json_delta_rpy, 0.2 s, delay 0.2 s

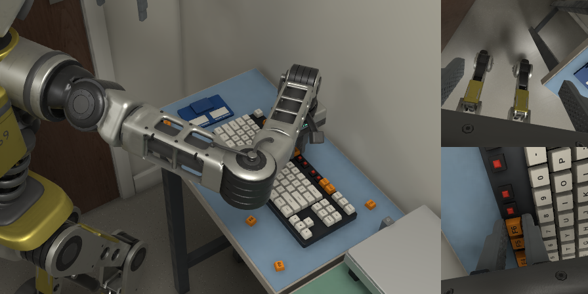R 348 -492 34, 4 -1 -100, -88 48 -4, 19. L 403 -3 205, 0 0 -100, 0 -100 0, 110. Base. Camera -493 -780 1025, 58 33 -75, 50 -87 0

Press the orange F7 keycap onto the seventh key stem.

{"right": {"position": {"x": -0.3, "y": 1.4, "z": 10.5}, "rotation": {"roll": 0.3, "pitch": -0.3, "yaw": 2.7}, "grip": 0.29}}
